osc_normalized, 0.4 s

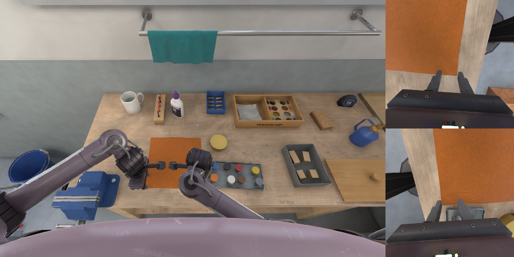R 341 -18 35, 0 0 -100, 100 0 0, 40. L 342 193 35, 0 0 -100, -100 1 0, 40. Base. Head 0 56. Camera 125 2 739, 56 0 -83, 0 -100 0

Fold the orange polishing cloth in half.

[-0.030, -0.006, -0.107, -0.001, -0.011, 0.001, 0.28, -0.022, -0.001, -0.115, 0.000, -0.013, -0.001, 0.28, 0.000, 0.000, 0.000, 0.000, 0.000]
